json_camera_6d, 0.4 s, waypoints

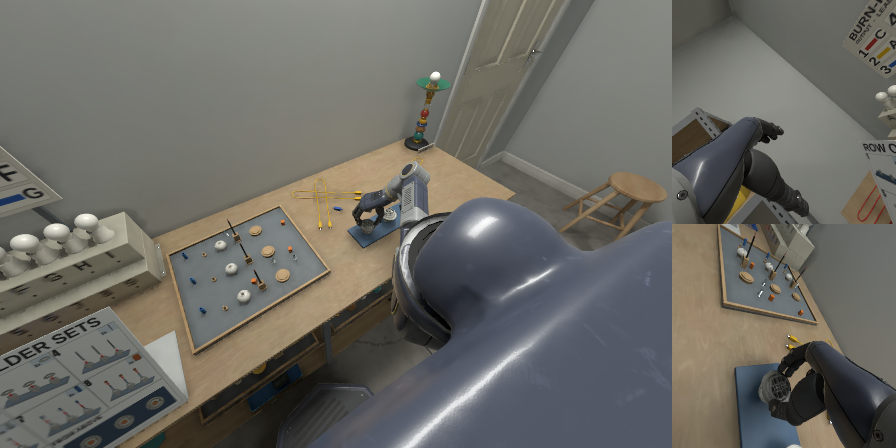R 115 -7 859, -2 65 76, -99 -9 5, 42, tips 15 18 124, 24 75 126, 6 75 125, -10 40 66, -21 39 60. L -584 307 162, -75 59 31, 64 51 57, 96, tips 15 12 123, 21 -106 124, 4 -106 125, -13 -107 122, -28 -104 102. Base. Head -43 49. Camera 716, 0 -65 -76
{"right": {"position": [0.115, -0.007, 0.859], "rotation": [-0.098, 0.756, -0.648, -0.995, -0.089, 0.046], "gripper": 0.042, "thumb": [0.015, 0.018, 0.124], "index": [0.024, 0.075, 0.126], "middle": [0.006, 0.075, 0.125], "ring": [-0.010, 0.040, 0.066], "little": [-0.021, 0.039, 0.060]}, "left": {"position": [-0.584, 0.307, 0.162], "rotation": [-0.175, -0.625, 0.760, 0.642, 0.513, 0.569], "gripper": 0.096, "thumb": [0.015, 0.012, 0.123], "index": [0.021, -0.106, 0.124], "middle": [0.004, -0.106, 0.125], "ring": [-0.013, -0.107, 0.122], "little": [-0.028, -0.104, 0.102]}, "base": [0.000, 0.000, 0.000], "head": [-0.757, 0.858]}

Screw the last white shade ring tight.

{"right": {"position": [0.115, -0.004, 0.860], "rotation": [-0.851, 0.397, -0.345, -0.526, -0.658, 0.539], "gripper": 0.041, "thumb": [0.015, 0.019, 0.124], "index": [0.024, 0.075, 0.125], "middle": [0.006, 0.076, 0.126], "ring": [-0.010, 0.040, 0.066], "little": [-0.021, 0.039, 0.060]}, "left": {"position": [-0.585, 0.308, 0.162], "rotation": [-0.175, -0.625, 0.760, 0.642, 0.513, 0.570], "gripper": 0.096, "thumb": [0.015, 0.012, 0.123], "index": [0.021, -0.106, 0.124], "middle": [0.004, -0.106, 0.125], "ring": [-0.013, -0.107, 0.122], "little": [-0.028, -0.104, 0.102]}, "base": [0.000, 0.000, 0.000], "head": [-0.756, 0.858]}
